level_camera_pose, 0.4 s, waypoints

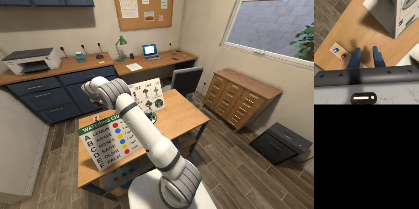R -409 586 594, 5 98 20, 96 0 -26, 28. Base. Camera 743, 0 68 73, 100 0 0
R398646398505598520596500474028 B500500500

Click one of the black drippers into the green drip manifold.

R374658400491596525595501531028
